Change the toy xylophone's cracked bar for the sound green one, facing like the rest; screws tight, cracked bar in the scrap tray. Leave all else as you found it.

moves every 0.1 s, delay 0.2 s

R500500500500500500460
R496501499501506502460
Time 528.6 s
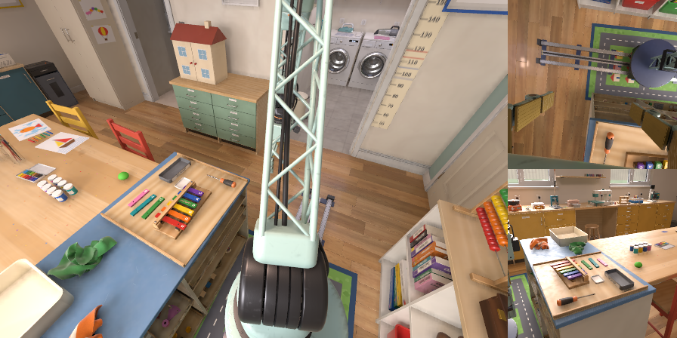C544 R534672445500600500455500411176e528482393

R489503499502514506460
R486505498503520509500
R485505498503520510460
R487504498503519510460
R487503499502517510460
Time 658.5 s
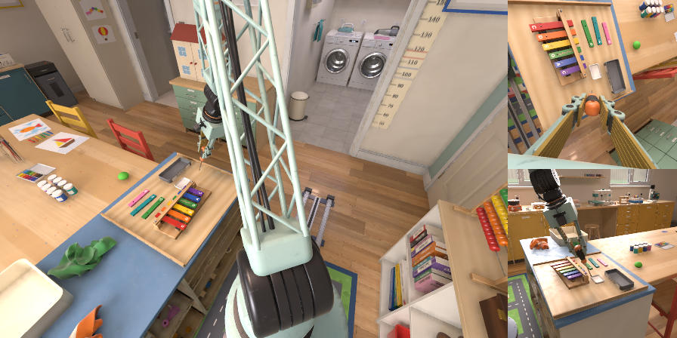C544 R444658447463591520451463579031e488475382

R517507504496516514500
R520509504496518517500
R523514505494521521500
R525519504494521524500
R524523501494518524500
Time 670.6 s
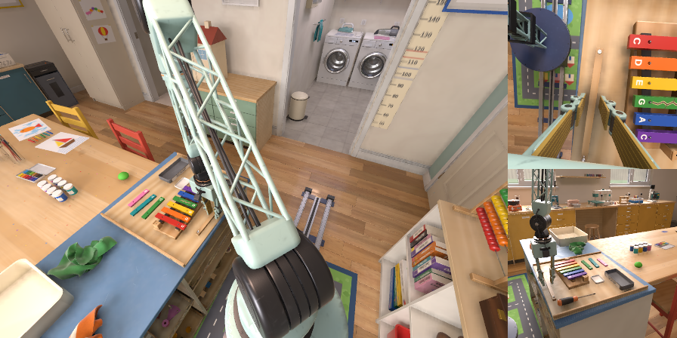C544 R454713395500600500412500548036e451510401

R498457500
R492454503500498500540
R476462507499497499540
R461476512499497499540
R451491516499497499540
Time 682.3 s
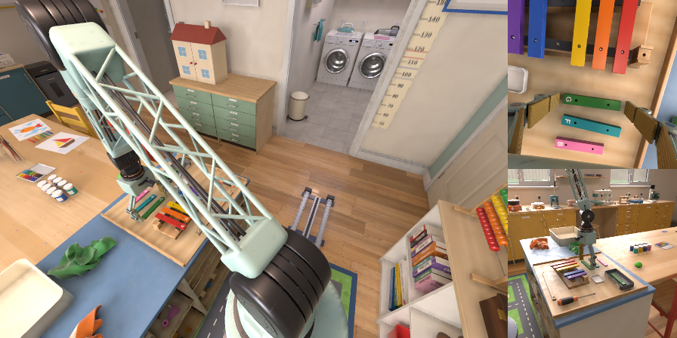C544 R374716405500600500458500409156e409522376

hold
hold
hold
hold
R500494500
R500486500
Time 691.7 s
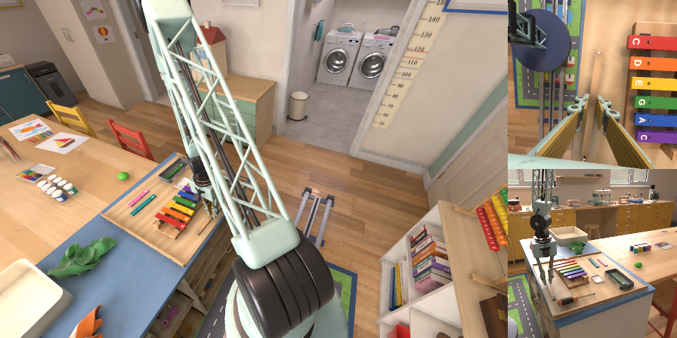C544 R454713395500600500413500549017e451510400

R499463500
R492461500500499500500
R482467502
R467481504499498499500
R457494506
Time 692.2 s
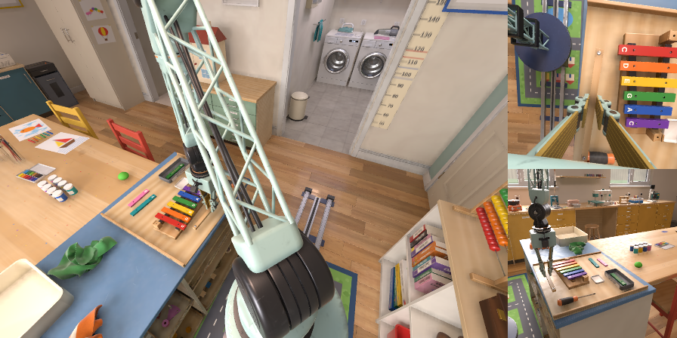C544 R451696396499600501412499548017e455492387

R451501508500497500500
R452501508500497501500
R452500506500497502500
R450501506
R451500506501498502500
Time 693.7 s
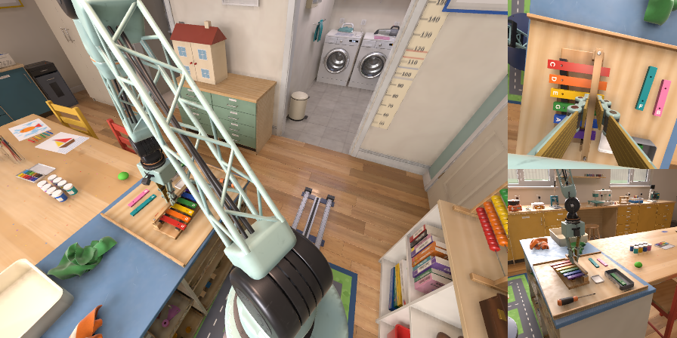C544 R404697403500600500409500541017e429500376

R501502499
R501504499
R500505499
R500504499
R500503500
R500503500
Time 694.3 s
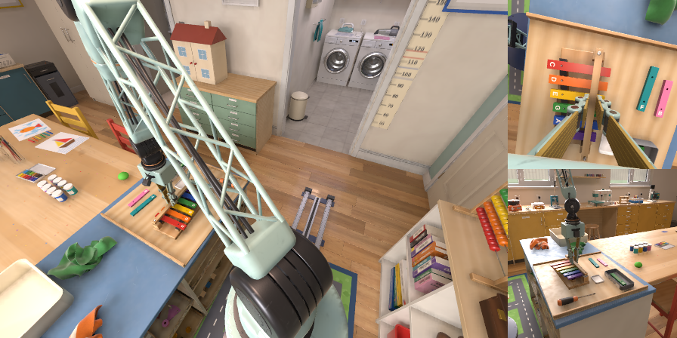C544 R404698402500600500409500541017e428501376

R500503500
R500503500
R500503500
R500503500
hold
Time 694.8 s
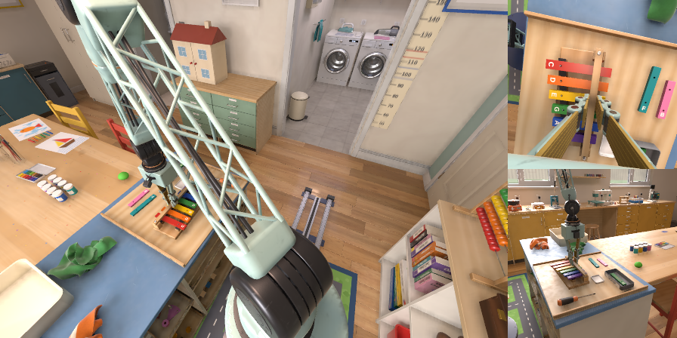C544 R404700402500600500409500541017e428502377

hold
hold
R500502500501500500510
R500502500501500500505
hold
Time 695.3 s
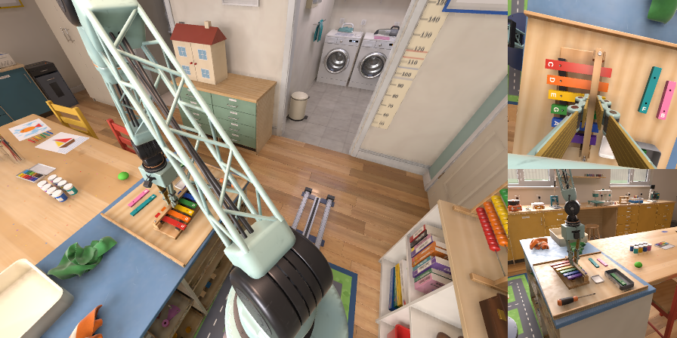C544 R404700402499600499409500541016e428503378

hold
hold
hold
R499500501
R498500501
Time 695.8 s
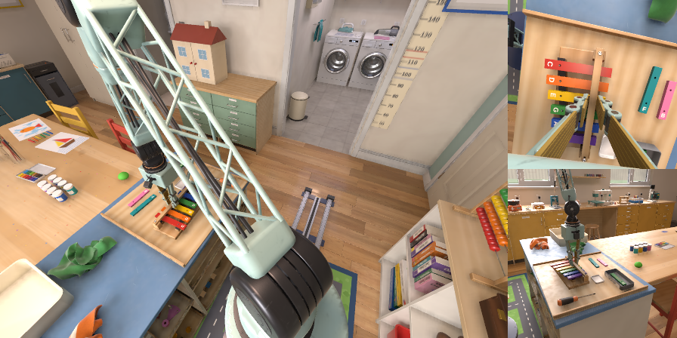C544 R404701402499600500409500541022e427503378

R497500501
hold
R500500500
R502500499
R503500499
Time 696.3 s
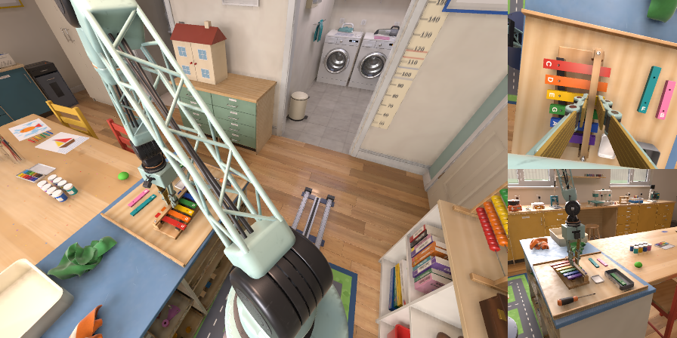C544 R403701403500600500409500541022e427503378

R504500499
R503500499
R502500499
R500500499500500499510
R498500500
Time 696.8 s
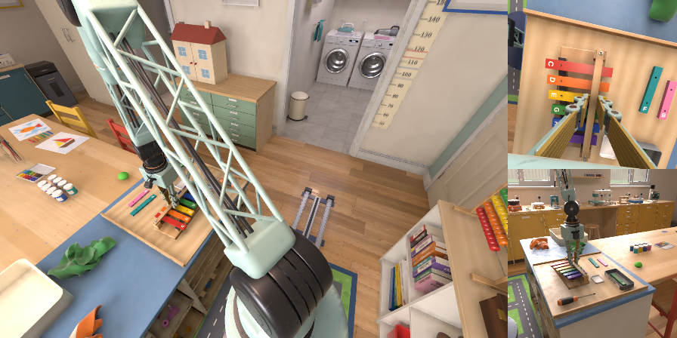C544 R404701402499600500409499541022e428503378

R498500501
hold
hold
hold
hold
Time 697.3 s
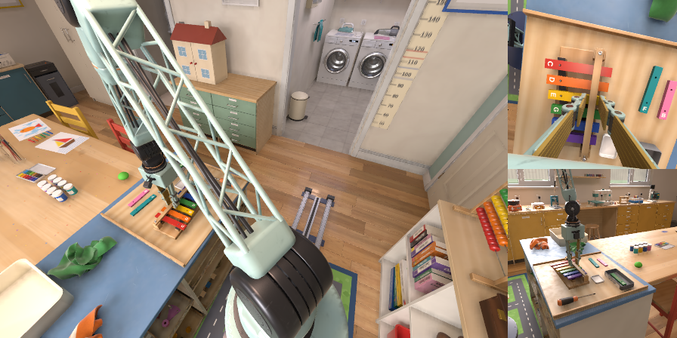C544 R404701402500600500409500541032e427503377

hold
R500490500
R501479500500501501528
R507467503498504503500
R513465507496507505500
R517476509495509507500
R517492508495509508500
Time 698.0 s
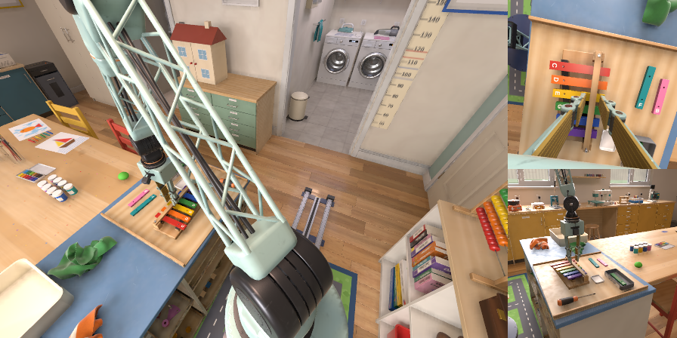C544 R405693403498600500410499543041e433496375

R517502508495509507500
R518501508495510507500
R518500508495510508500
R519501510496510508500
R519502511496510508500
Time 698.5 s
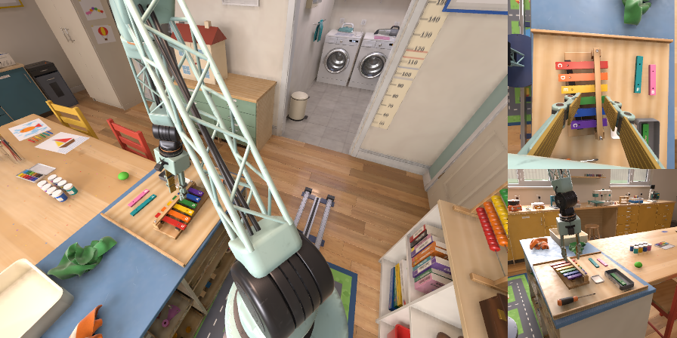C544 R414687407485599493419491559060e448491382

R520502510495510509500
R522502511495511510500
R527502513495514512500
R531502515494516514500
R533503517494517515500
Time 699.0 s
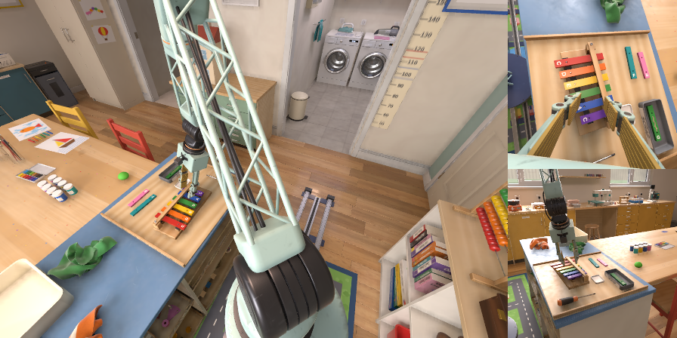C544 R426688413466593490437485576060e470495397

R533503517494517516500
R533502516494517516500
R535503517494517517500
R535503517495517517500
R536503517496517518500
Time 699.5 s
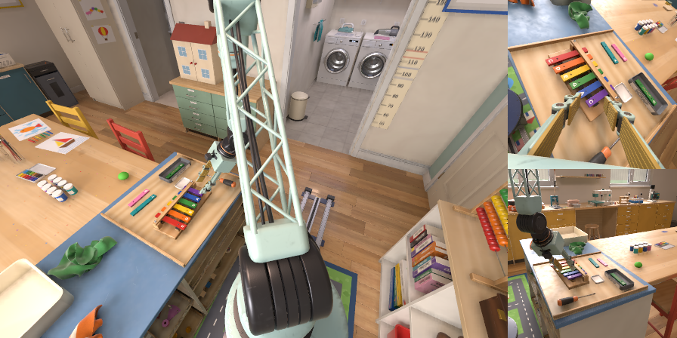C544 R444689422439579496469481593060e501506414

R536503517496518518500
R538504519496518519500
R539504519496518521500
R538505518497518522500
R535508516498517522500
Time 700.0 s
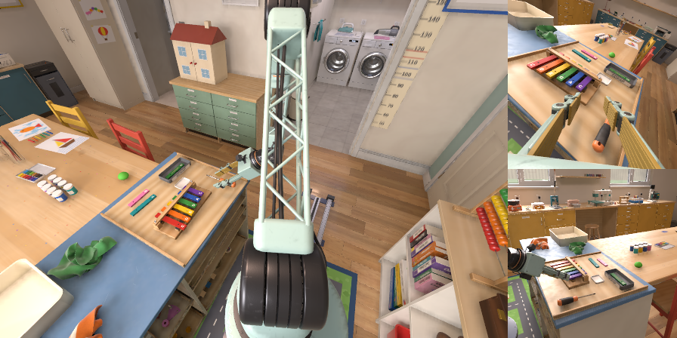C544 R464690432419556515507485599060e538528426

R527513513499516520500
R519518509500514518500
R511520505501512516500
R505520502501510513500
R501517500501508510500
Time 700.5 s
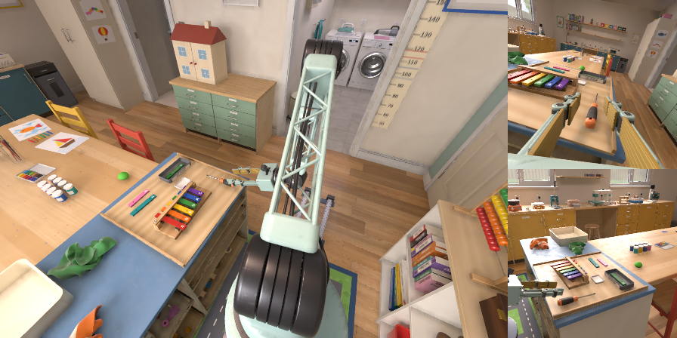C544 R480697440411527538538496592060e563562433

R498510499501505506500
R499505499500502503500
hold
hold
hold
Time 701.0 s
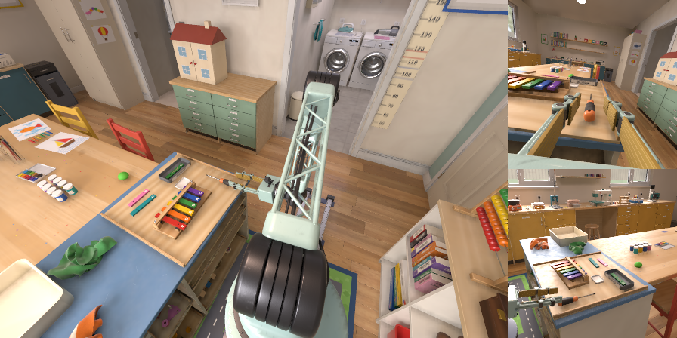C544 R481703440413516546547500588060e566577436

hold
hold
R490510505502500503488
R482519509503499505500
R480523510503499506500
R485519507502500505500
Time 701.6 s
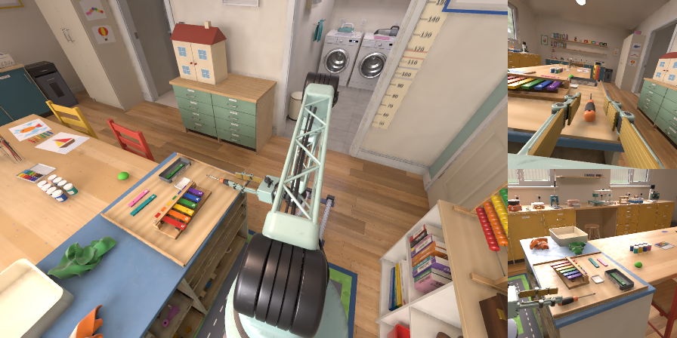C544 R479704441412514546547500589060e563580437

R490517505501501502500
R494512503
R498506501500502500500
hold
R500500500
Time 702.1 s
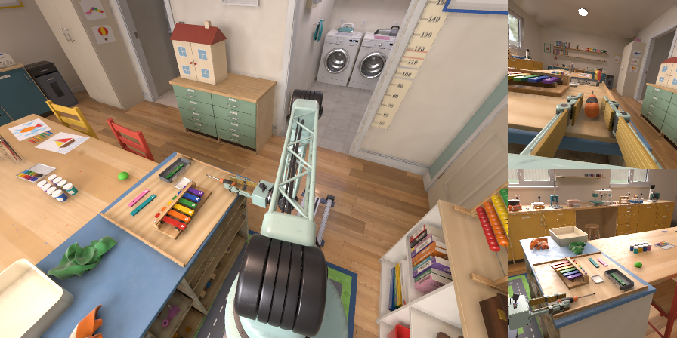C544 R472714445411507545545500589048e555596441

hold
hold
R500500500500500500460
R500500500500500500460
R500500500500500500460
R500500500500500500460
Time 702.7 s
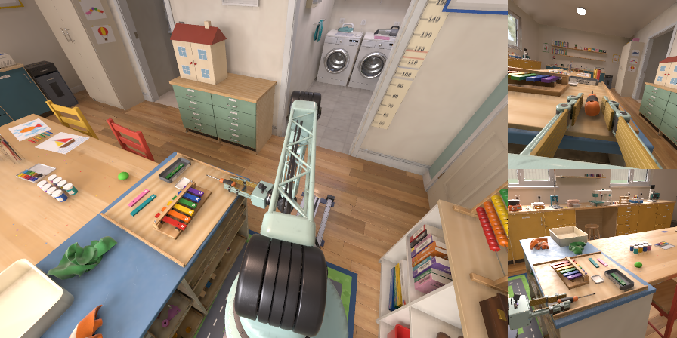C544 R472714445411507546546500589048e555596441

R500500500500500500467
hold
hold
hold
R499487501503499492500
R498473501507498484500
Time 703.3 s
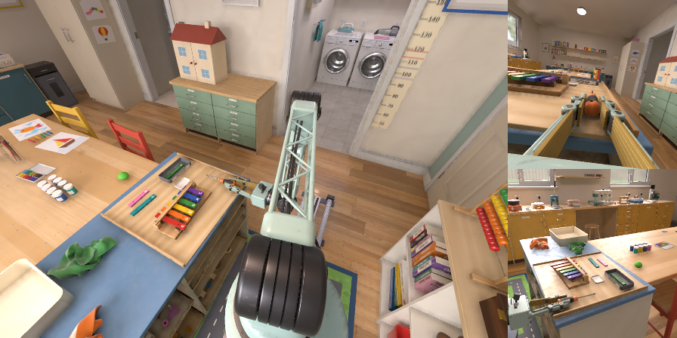C544 R471714445411507546546500589032e555596441

R497466500508497480500
R496468502507496481500
R494469502507494483500
R494469502507494483500
R494469503507494483500
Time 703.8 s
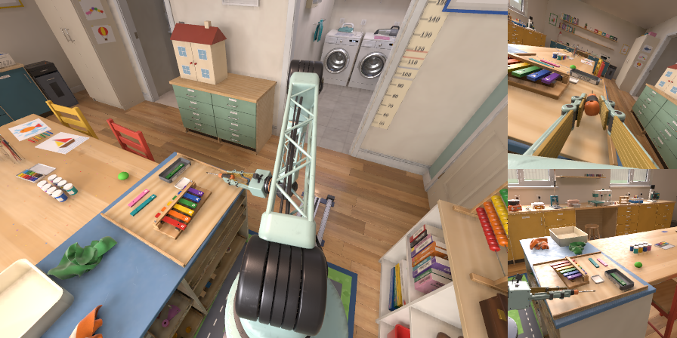C544 R470699446415528544538474589032e547560437

R493470503507494483500
R492470504506493482500
R492470504506493482500
R491471504506492482500
R490472504506492482500
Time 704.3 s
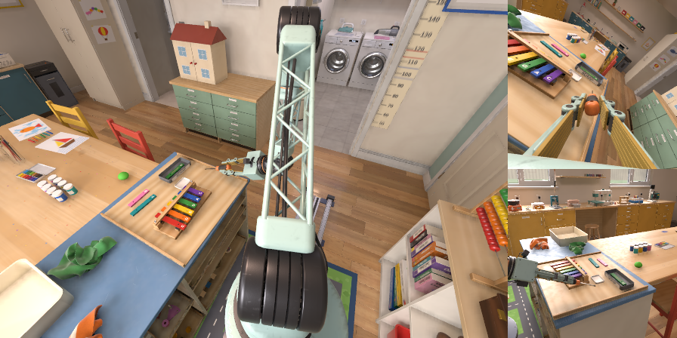C544 R466684447422547540518455588032e536530428

R488471504505491482500
R486472503505489481500
R483473502505487480500
R479474500505485478500
R476475499505484477500
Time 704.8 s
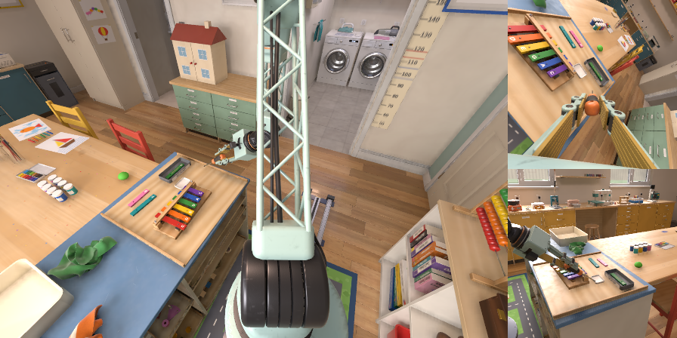C544 R460669449434568533484445582032e518497408

R477481497504485479500
R477485496503485481500
R480489497502487485500
R484493498501490489500
R487495499501492492500
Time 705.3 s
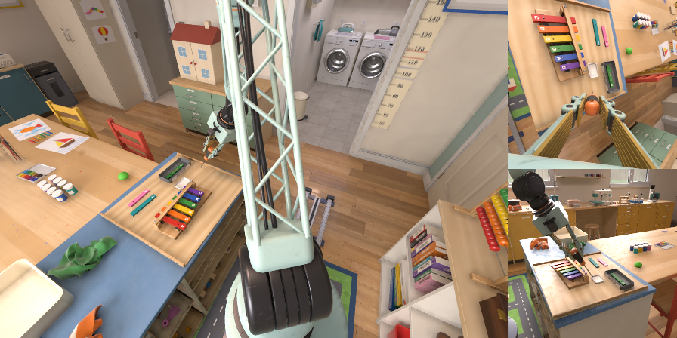C544 R448658447458588521440455566032e494475383

R488496498500492493500
R488495497500492493500
R489495498500492492500
R488496498500491492500
R487497497500490492500
